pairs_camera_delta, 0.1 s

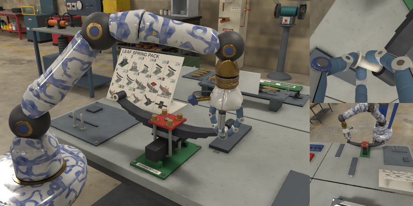R 195 83 810, 6 88 47, 40 -46 79, 13, tips 0 -12 145, 14 8 147, -13 7 146. Base. Camera 1441, -2 -93 -38

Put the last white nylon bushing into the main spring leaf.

position x=+0 y=+0 z=+1 rotation rx=-0.2 ry=+2.8 rz=+0.8 grip=-13 thumb thumb_x=+0 thumb_y=+2 thumb_z=-1 index index_x=-14 index_y=-3 index_z=-6 middle middle_x=+15 middle_y=-3 middle_z=-8
